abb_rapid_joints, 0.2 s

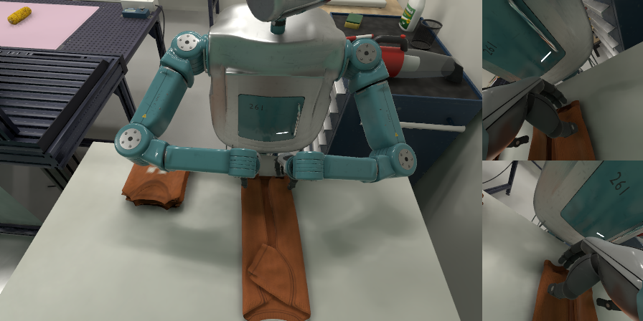R joints 75 26 -82 113 104 -87 -77, 298 -57 43, 0 0 -100, -95 32 0, 47, tips 15 16 124, 21 78 126, 4 77 125. L joints 60 24 -65 114 95 -100 -73, 297 62 43, 0 0 -100, 93 36 0, 46, tips 15 -16 125, 21 -77 126, 4 -77 125. Torso joints 242. Base. Camera 820 -66 751, -64 -2 -77, -5 100 1
T_ROB_R: MoveAbsJ [75.1,26.3,-81.6,112.5,103.7,-87.2,-77.1], vmax, fine, tool0;
T_ROB_R: g_MoveTo 46.7;
T_ROB_R: Set_thumb [14.8,15.8,124.1];
T_ROB_R: Set_index [21.4,77.7,125.8];
T_ROB_R: Set_middle [3.9,77.3,125.2];
T_ROB_L: MoveAbsJ [60.1,24.4,-64.7,113.8,95.3,-100.3,-73.2], vmax, fine, tool0;
T_ROB_L: g_MoveTo 45.7;
T_ROB_L: Set_thumb [15.2,-16.3,124.6];
T_ROB_L: Set_index [21.1,-77.0,125.6];
T_ROB_L: Set_middle [4.0,-77.1,125.1];
Set_torso [242.5];
Set_base [0.0,0.0,0.0];

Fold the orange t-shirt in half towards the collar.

T_ROB_R: MoveAbsJ [75.1,26.3,-81.7,112.1,103.8,-87.6,-78.1], vmax, fine, tool0;
T_ROB_R: g_MoveTo 46.1;
T_ROB_R: Set_thumb [15.8,16.3,124.2];
T_ROB_R: Set_index [20.6,77.5,124.8];
T_ROB_R: Set_middle [3.8,77.3,125.2];
T_ROB_L: MoveAbsJ [61.4,24.4,-66.1,113.0,95.9,-99.6,-74.3], vmax, fine, tool0;
T_ROB_L: Set_thumb [15.4,-15.7,124.7];
T_ROB_L: Set_index [21.0,-76.5,125.7];
T_ROB_L: Set_middle [3.8,-77.4,125.0];
Set_base [0.0,-0.1,0.0];
